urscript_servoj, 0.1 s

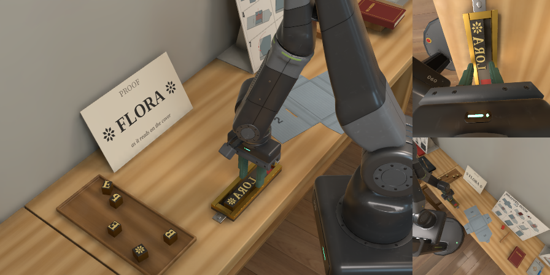R joints 14 34 126 -1 19 -65, 310 -132 864, 0 0 -100, 78 -63 0, 34. Torso joints 479. Camera 412 769 1830, 0 -73 -68, -100 1 -1
servoj([0.2511, 0.5953, 2.2063, -0.0115, 0.3372, -1.1293])
rq_move(176)
set_torso([0.479])

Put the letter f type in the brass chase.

servoj([0.2049, 0.5470, 2.1291, -0.0078, 0.4640, -0.9638])
